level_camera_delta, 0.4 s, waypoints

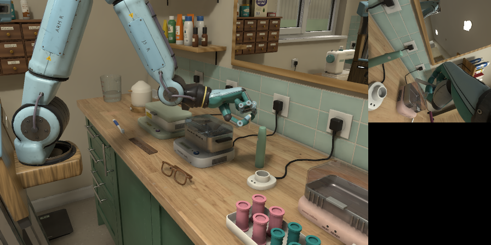R 186 282 792, 66 66 -37, 75 -51 42, 0, tips 18 35 106, 19 54 108, 6 45 63, -10 42 56, -22 42 51. Camera 483, 0 34 94, 100 0 0

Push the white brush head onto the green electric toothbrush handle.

R524488542472472495500t501508496i501494497m500499501r500501499l501499501
